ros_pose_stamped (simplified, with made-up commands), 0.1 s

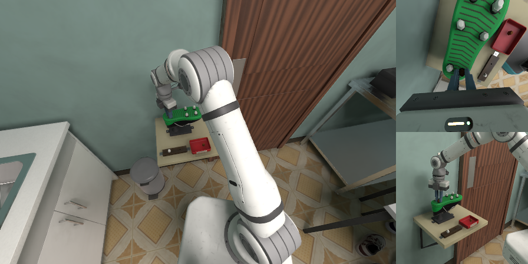R 540 397 157, 0 -1 -100, -66 -75 0, 13. Camera -2 161 749, 60 9 -79, 15 -99 0
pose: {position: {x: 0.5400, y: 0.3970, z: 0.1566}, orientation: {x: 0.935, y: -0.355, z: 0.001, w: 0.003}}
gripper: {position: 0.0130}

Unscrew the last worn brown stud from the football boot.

pose: {position: {x: 0.5403, y: 0.3972, z: 0.1572}, orientation: {x: 0.993, y: -0.114, z: -0.003, w: 0.005}}
gripper: {position: 0.0070}
